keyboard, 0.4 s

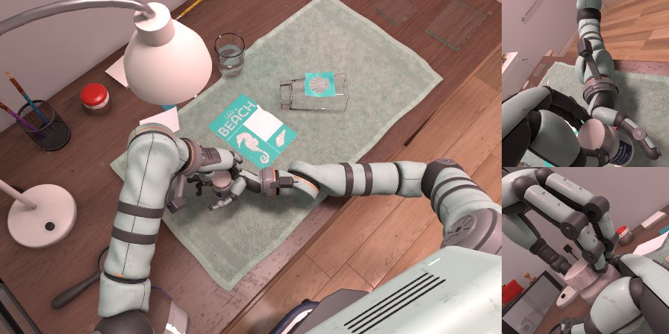R -86 801 286, -77 0 -64, -64 1 77, 45, tips 13 15 105, 18 87 105, 4 58 105. L -55 765 312, 0 100 0, -91 0 -42, 32, tips 13 -17 104, 18 -61 105, 3 -60 105. Camera 1658, 0 92 40, 100 0 0

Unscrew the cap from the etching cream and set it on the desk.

R> x8 thumb 0 3 0 middle 0 -6 0 L> x15
